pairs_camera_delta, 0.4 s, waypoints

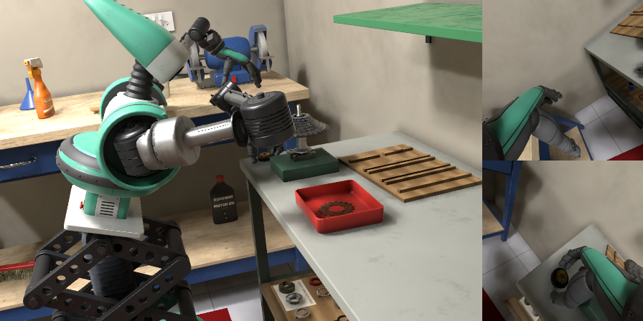R 66 -14 1506, 12 94 32, 84 -27 48, 54, tips 15 13 124, 24 82 125, 6 82 125, -10 40 66, -22 39 59. L -1 -236 1713, 12 94 32, -97 18 -18, 96, tips 15 12 123, 21 -106 124, 4 -106 125, -13 -107 122, -28 -104 102. Base. Camera 1315, -12 -94 -32

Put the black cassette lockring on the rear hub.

R: position x=+0 y=+0 z=+0 grip=-13 thumb thumb_x=+0 thumb_y=+7 thumb_z=+0 index index_x=+0 index_y=-8 index_z=+0 middle middle_x=+0 middle_y=-7 middle_z=+0 ring ring_x=-1 ring_y=+0 ring_z=+0 little little_x=+0 little_y=+0 little_z=+0 | L: position x=+0 y=+0 z=+0 | base forward=+0 left=+0 turn_left=+0.0
